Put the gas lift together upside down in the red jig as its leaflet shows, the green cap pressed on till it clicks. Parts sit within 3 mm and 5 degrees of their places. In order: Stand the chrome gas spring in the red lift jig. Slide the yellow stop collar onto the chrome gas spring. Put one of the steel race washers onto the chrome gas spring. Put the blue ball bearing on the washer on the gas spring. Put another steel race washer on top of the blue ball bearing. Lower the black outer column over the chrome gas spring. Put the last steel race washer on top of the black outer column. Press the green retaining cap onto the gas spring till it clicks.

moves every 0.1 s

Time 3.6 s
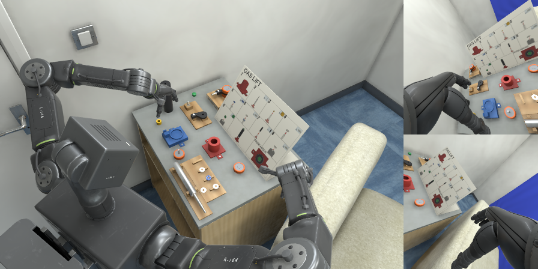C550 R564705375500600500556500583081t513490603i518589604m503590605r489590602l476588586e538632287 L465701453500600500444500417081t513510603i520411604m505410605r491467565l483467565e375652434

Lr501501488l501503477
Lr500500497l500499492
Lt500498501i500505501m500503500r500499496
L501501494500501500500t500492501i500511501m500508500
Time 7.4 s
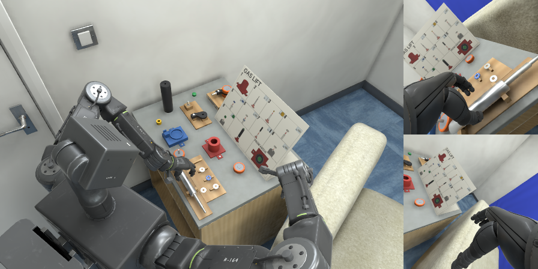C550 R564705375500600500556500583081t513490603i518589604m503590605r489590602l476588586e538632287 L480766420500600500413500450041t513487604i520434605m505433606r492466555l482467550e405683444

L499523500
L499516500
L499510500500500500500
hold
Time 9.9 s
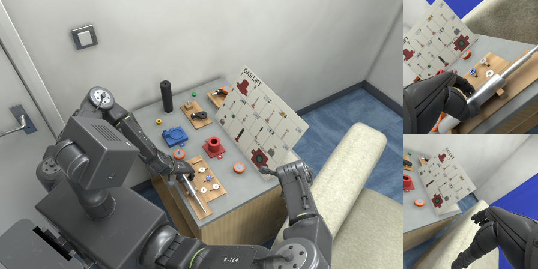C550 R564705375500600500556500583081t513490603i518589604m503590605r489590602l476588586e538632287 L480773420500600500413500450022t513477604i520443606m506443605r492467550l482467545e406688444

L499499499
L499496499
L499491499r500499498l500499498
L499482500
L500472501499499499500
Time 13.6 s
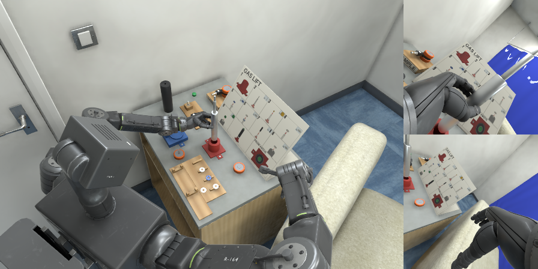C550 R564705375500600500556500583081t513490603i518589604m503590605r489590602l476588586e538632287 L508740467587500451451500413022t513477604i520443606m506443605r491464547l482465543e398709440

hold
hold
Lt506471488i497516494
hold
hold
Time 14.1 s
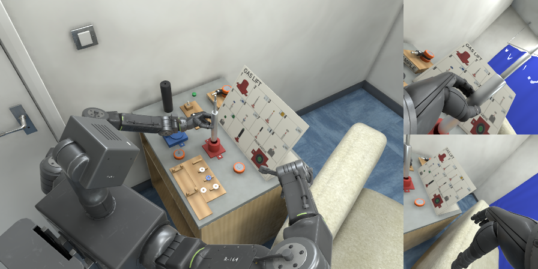C550 R564705375500600500556500583081t513490603i518589604m503590605r489590602l476588586e538632287 L508740467587500451451500413022t513477604i519443605m506443605r491464547l482465543e398709440

hold
hold
L499497498
hold
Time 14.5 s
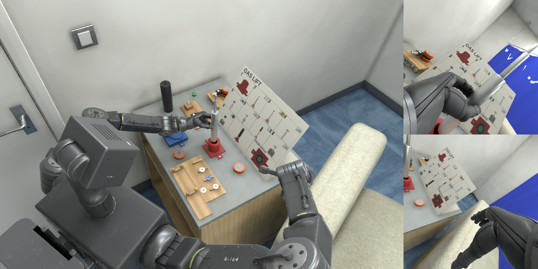C550 R564705375500600500556500583081t513490603i518589604m503590605r489590602l476588586e538632287 L508740467587500451451500413022t513477604i519443605m506443605r491464547l482465543e398709440

hold
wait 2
L499500499501500499500
L499503498502500498500
L500506498503500498500
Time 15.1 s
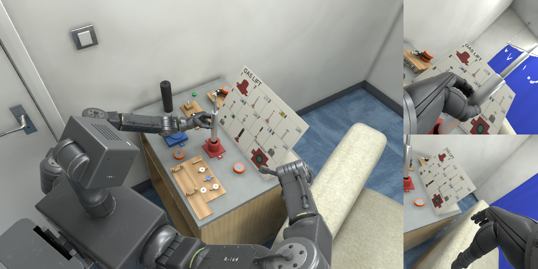C550 R564705375500600500556500583081t513490603i518589604m503590605r489590602l476588586e538632287 L508740466587500451451501413022t514477604i519443605m506443605r491464547l482465543e398710440

L500510498
L500515499
L499519499
L499525499
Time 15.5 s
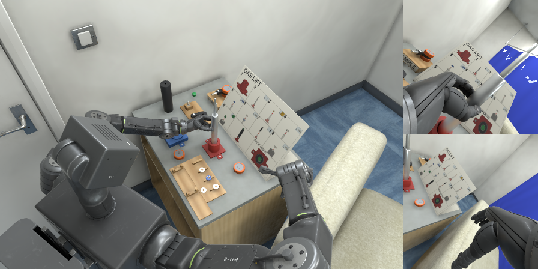C550 R564705375500600500556500583081t513490603i518589604m503590605r489590602l476588586e538632287 L509744466587500451451503413022t514477604i519443605m506443605r491464547l482465543e400712439

L499528499
L499526498
L499522499
L499514499
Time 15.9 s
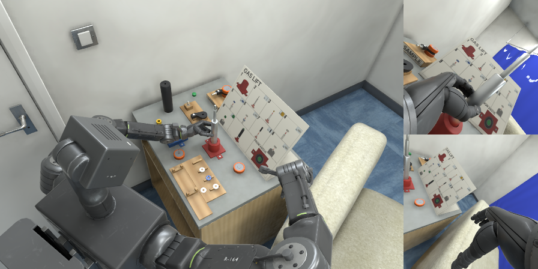C550 R564705375500600500556500583081t513490603i518589604m503590605r489590602l476588586e538632287 L508753466587500451451503413022t513477604i519443605m506443605r491464547l482465543e404717437

L499508499t504471488i499516495m499513494
hold
L499501499
hold
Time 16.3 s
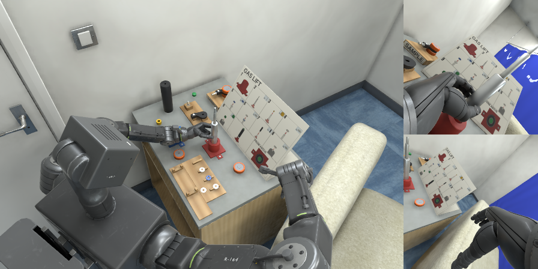C550 R564705375500600500556500583081t513490603i518589604m503590605r489590602l476588586e538632287 L509755466587500451451503413022t513477604i519443605m505443605r491464547l482465543e405718436

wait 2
Lt503478492i499512496m499510496
Lt501492498i500504499m500504499
Lt500501500i500499500m500499500
Lt500501500i500499500
Lt500501500i500498500m500498500
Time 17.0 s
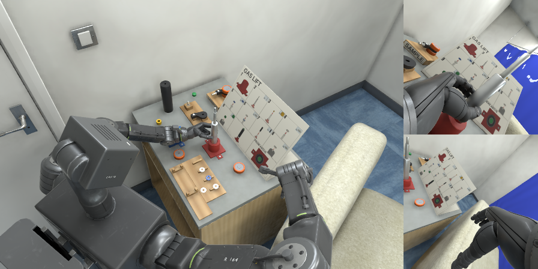C550 R564705375500600500556500583081t513490603i518589604m503590605r489590602l476588586e538632287 L509755466587500451451503413026t513479604i520441606m505441605r491464547l482465543e405718436

Lt500502500i500498500m500498500
Lt500506500i500495500m500495500r500501501l500500501
Lt500509500i500492500m500492500r500502503l500501503
Lt500507500i500494500r500501505
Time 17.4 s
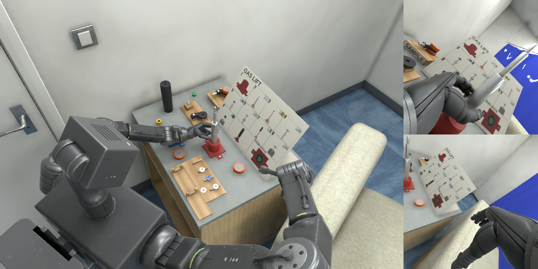C550 R564705375500600500556500583081t513490603i518589604m503590605r489590602l476588586e538632287 L509755466587500451451503413039t513486604i520434606m505435605r492466549l482466545e405718436

Li500497500m500497500l501502503
Lr500500502l501501503
Lr500500502
hold
Lr500500502l500500502
Lr500500502
hold
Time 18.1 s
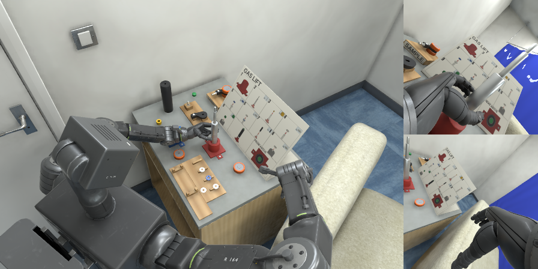C550 R564705375500600500556500583081t513490603i518589604m503590605r489590602l476588586e538632287 L509755466587500451451503413043t513488604i520433606m505433605r492466555l482467550e405718436

hold
L495498501
L491496504
L482493509500499501500
L473491514
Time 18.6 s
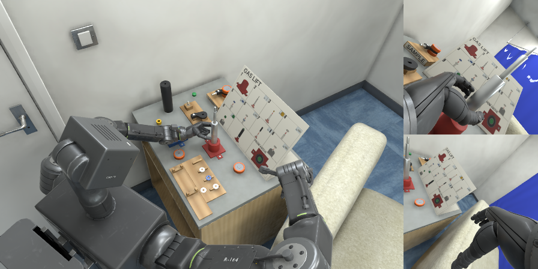C550 R564705375500600500556500583081t513490603i518589604m503590605r489590602l476588586e538632287 L507754467588500452452503412043t513488604i520433606m505433605r492466555l482467550e403717437

L463490519501497504500
L456490523502496508500t500497500i500503500m500503500
L451492527503493513500t500496500i500502500m500502500
L447494529504491517500t501486498i500507499m500507499r500500499l500500499
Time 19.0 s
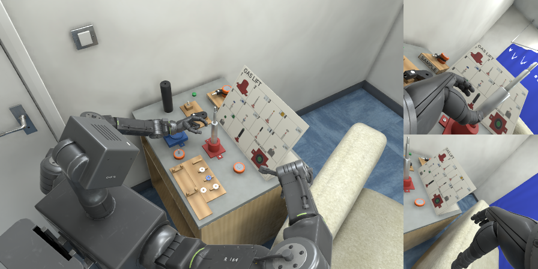C550 R564705375500600500556500583081t513490603i518589604m503590605r489590602l476588586e538632287 L495752474589507455455501411039t513486604i520435606m505435605r492466555l482467550e392712439

L446496529505489520500t500498500i500502500m500501500r500500501l501500500
L445497530505488522500t500489498i500507499m500507499r500500499l500500499
L445498530505487523500t499505501i500499500m500499500r500500501l500500501
L445499530505487524500
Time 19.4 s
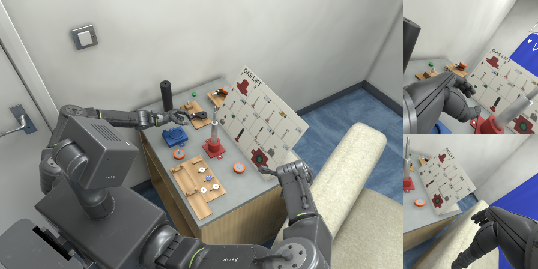C550 R564705375500600500556500583081t513490603i518589604m503590605r489590602l476588586e538632287 L479752484590529467467496406025t513478603i520440605m505440605r492466555l482467549e378704439

L446500529505487524500
L447503528506487524500
L449508528506487524500
L451514527505486523500
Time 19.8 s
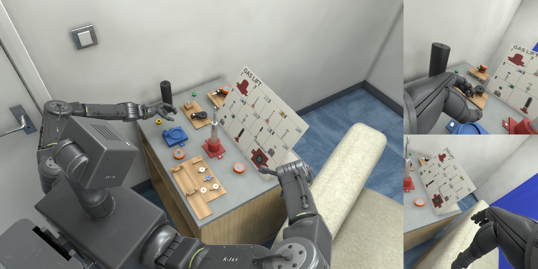C550 R564705375500600500556500583081t513490603i518589604m503590605r489590602l476588586e538632287 L464753492585549480480495402034t512484605i520437605m505437605r492466556l482467550e368697438

L454520526505486523500
L457526524505487523500
L462530521505489521500
L469530517504491517500
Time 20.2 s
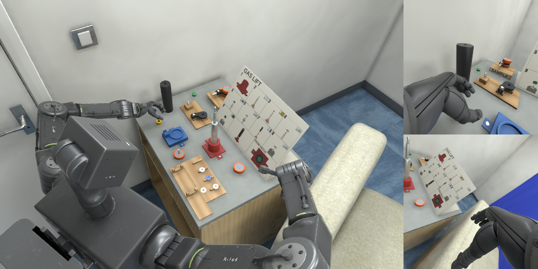C550 R564705375500600500556500583081t513490603i518589604m503590605r489590602l476588586e538632287 L448762501570571496496498400034t512484605i520437605m505437605r492466556l482467550e365698436

L478526512503493512500
L487522507
L493514503
hold
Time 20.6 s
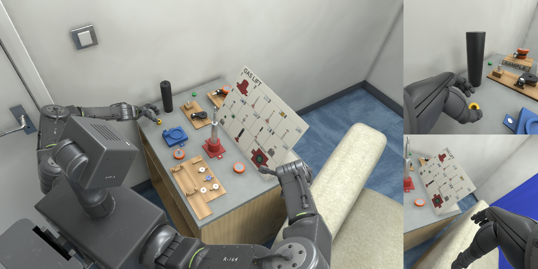C550 R564705375500600500556500583081t513490603i518589604m503590605r489590602l476588586e538632287 L442769505563578501502500400034t512484605i520437605m505437605r492466556l482467550e366701436

hold
hold
L500500499
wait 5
L500500498
hold
hold
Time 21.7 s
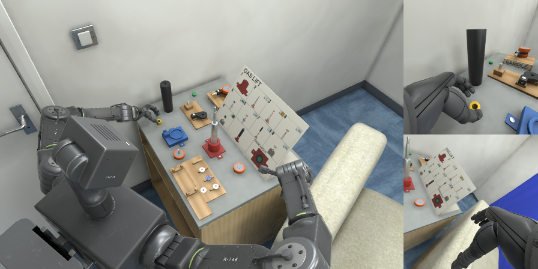C550 R564705375500600500556500583081t513490603i518589604m503590605r489590602l476588586e538632287 L442770505562578501502500400034t512484605i520437605m505437605r492466556l482467550e367702436

L500499499
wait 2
L500503500
L501508500
L501515500500499501500
L501519500
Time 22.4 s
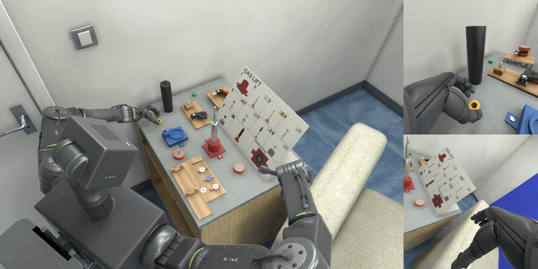C550 R564705375500600500556500583081t513490603i518589604m503590605r489590602l476588586e538632287 L443772505562578501502500400034t512484605i520437605m505437605r492466556l482467550e368703436

L500516500
L500512499
hold
hold
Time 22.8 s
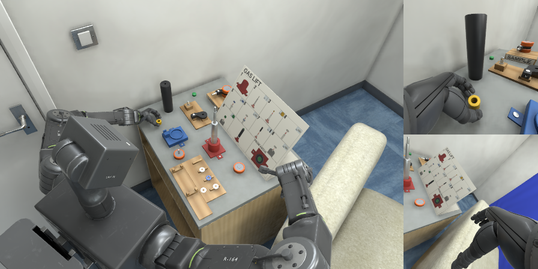C550 R564705375500600500556500583081t513490603i518589604m503590605r489590602l476588586e538632287 L443777505562579502503500400034t512484605i520437605m505437605r492466556l482467550e369706435

hold
Lt500497500i500502500m500502500
Lt500494500i500504500m500504500
Li500504500m500504500
Lt500495500i500504500m500504500
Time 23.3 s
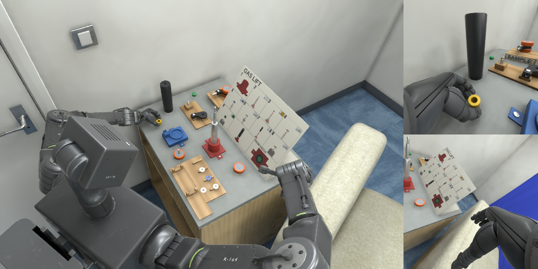C550 R564705375500600500556500583081t513490603i518589604m503590605r489590602l476588586e538632287 L443777505562579502503500400026t513480605i520441605m505440605r492466556l482467550e369706435

Lt500496500i500504500m500504500
Lt500496500i500504500m500504500
Lt500501500i501500500m500504500
Lt500499500i500501500m501500500
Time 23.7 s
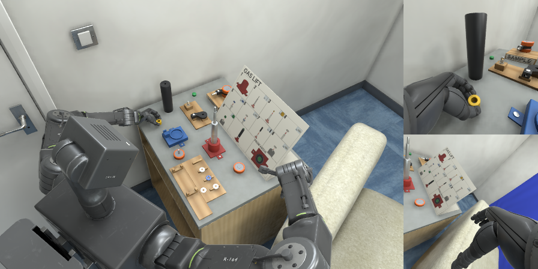C550 R564705375500600500556500583081t513490603i518589604m503590605r489590602l476588586e538632287 L443777505562579502503500400021t513478605i520443605m505444605r492466556l482467550e369706435

Lt500493498i500503499m500501499r500500499l500500499
Lt501488497i499505499m500503499r500500497l501500498
Lt501487496i499506498m500505498
Lt501489497l501500498
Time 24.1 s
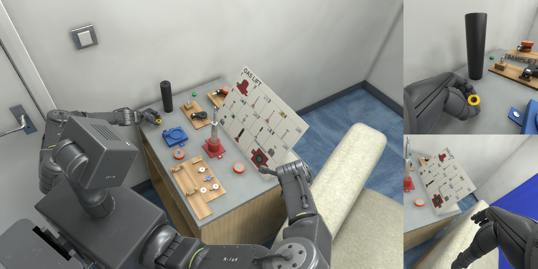C550 R564705375500600500556500583081t513490603i518589604m503590605r489590602l476588586e538632287 L443777505562579502503500400019t513476604i520444605m505444605r492466553l482467549e369706435

Lm500506498r500500498l501500498
Li499506499r500500498
Lr500500498l500500498
hold
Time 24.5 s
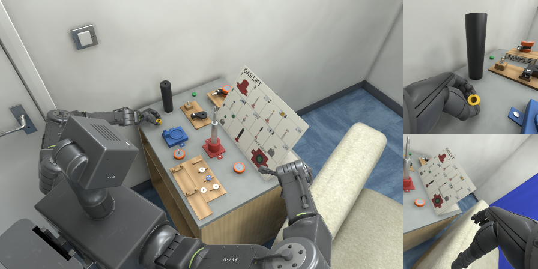C550 R564705375500600500556500583081t513490603i518589604m503590605r489590602l476588586e538632287 L443777505562579502503500400019t513476604i520444605m506444605r492466551l483467547e369706435

Lt501489497r500500498l500500498
hold
L500496499
L500491499r500499498l500499498
L502479498
